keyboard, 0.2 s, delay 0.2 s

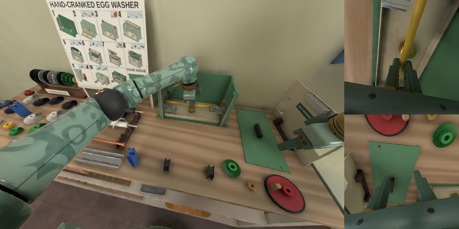R 355 309 175, -2 96 27, -100 0 -9, 45. L 104 375 452, 24 96 16, 19 -21 96, 10. Base. Head 11 45. Camera 455, 0 71 71, 100 0 0

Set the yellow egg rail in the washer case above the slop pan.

L> d1 w1 z19
